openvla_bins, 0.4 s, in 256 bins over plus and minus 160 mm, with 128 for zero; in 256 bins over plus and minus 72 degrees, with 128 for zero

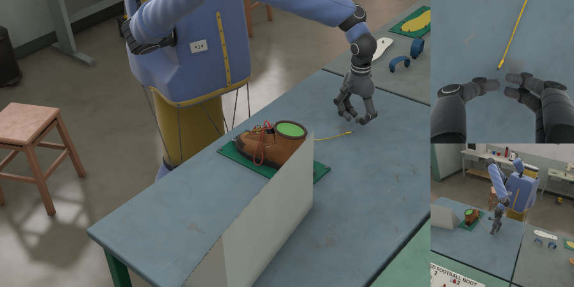R 454 -77 1850, 4 81 58, -60 -45 66, 7, tips 0 -16 159, 15 14 160, -15 14 160. Base. Camera 1911, -9 -80 -59

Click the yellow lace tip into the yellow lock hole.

111 147 125 127 121 123 12 128 128 128 128 128 128 128 128 128 128 128 128
